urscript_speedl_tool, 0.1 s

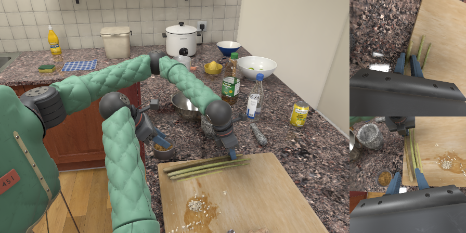R -39 528 681, 63 74 23, 34 0 -94, 38. L 215 659 762, 33 94 8, 22 0 -98, 16. Camera 712, 0 54 84, 100 1 0

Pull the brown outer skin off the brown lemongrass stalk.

speedl(in_tool([0.000, 0.000, 0.000, 0.00, 0.00, 0.00]), a=5) # right
rq_move(166) # right
speedl(in_tool([0.000, 0.000, 0.000, 0.01, -0.02, -0.04]), a=5) # left
rq_move(225) # left
